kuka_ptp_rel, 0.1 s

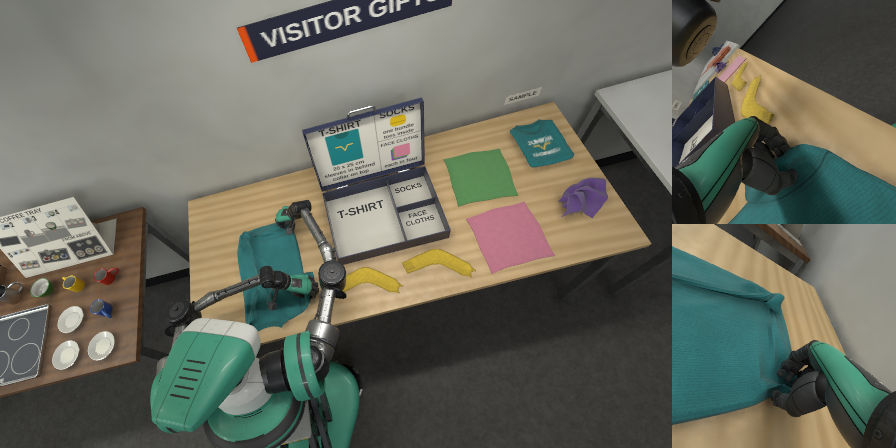R joints 94 29 -80 45 109 -62 -51, 708 -175 816, 0 1 -100, 51 86 1, 20, tips 16 29 125, 21 64 125, 4 64 125, -12 62 122, -28 66 109. L joints 88 5 -85 92 87 -59 -20, 380 -205 816, 0 -1 -100, 21 98 -1, 25, tips 15 -25 125, 21 -65 125, 4 -65 126, -12 -68 121, -28 -66 109. Torso joints 160. Base. Camera -146 -447 2270, 48 4 -87, -21 -97 -16

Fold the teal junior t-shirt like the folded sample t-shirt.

R: PTP_REL {A1 0.02, A2 -0.31, A3 0.03, A4 -0.35, A5 -0.03, A6 -0.02, A7 -0.05}
R: GRIP(11.7)
R: SET_thumb({thumb_x -0.4, thumb_y 1.5, thumb_z 0.0})
R: SET_index({index_x 0.0, index_y -1.3, index_z 0.1})
R: SET_ring({ring_x 0.0, ring_y -2.1, ring_z 0.0})
R: SET_little({little_x 0.0, little_y -2.1, little_z 0.0})
L: PTP_REL {A1 -0.02, A2 0.18, A3 0.02, A4 0.18, A5 0.00, A6 -0.02, A7 -0.01}
L: GRIP(13.9)
L: SET_thumb({thumb_x 0.1, thumb_y -2.0, thumb_z 0.0})
L: SET_index({index_x 0.0, index_y 1.5, index_z 0.0})
L: SET_middle({middle_x 0.0, middle_y 1.6, middle_z 0.0})
L: SET_ring({ring_x 0.0, ring_y 1.3, ring_z 0.0})
L: SET_little({little_x 0.0, little_y 1.6, little_z 0.0})
